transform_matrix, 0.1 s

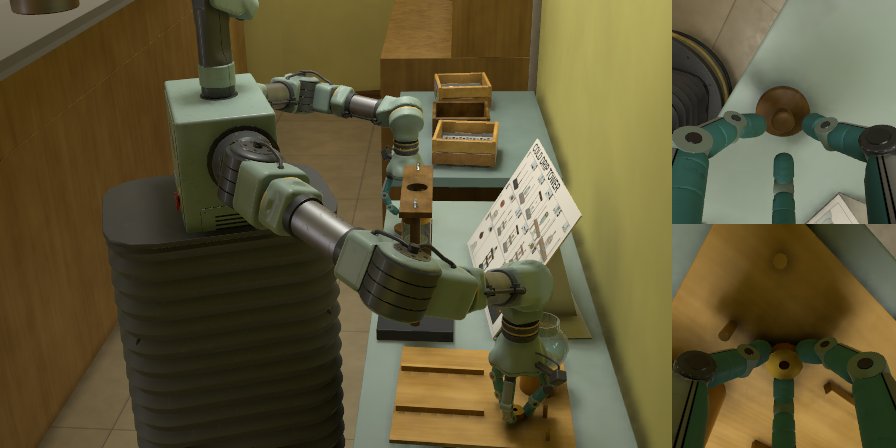R 428 -438 24, 0 0 -100, -98 21 0, 24, tips 0 -20 146, 17 10 146, -17 10 146. L 483 320 64, 0 0 -100, 71 71 0, 34, tips 0 25 146, 21 -13 146, -22 -13 147. Base. Camera -118 -1537 933, 20 88 -42, 97 -24 -4
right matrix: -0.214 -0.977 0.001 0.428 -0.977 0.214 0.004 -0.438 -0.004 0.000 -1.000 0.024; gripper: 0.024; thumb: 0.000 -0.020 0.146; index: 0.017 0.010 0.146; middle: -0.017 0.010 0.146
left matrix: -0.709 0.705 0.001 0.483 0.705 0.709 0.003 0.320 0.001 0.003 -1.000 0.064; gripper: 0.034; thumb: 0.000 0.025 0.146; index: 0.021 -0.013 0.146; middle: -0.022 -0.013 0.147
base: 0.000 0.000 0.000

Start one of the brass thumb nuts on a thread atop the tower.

right matrix: -0.213 -0.977 0.001 0.429 -0.977 0.213 0.004 -0.437 -0.004 0.000 -1.000 0.029; gripper: 0.008; thumb: 0.000 -0.008 0.140; index: 0.001 0.000 0.137; middle: -0.001 0.001 0.137
left matrix: -0.709 0.705 0.001 0.483 0.705 0.709 0.001 0.320 0.000 0.002 -1.000 0.064; middle: -0.022 -0.013 0.146
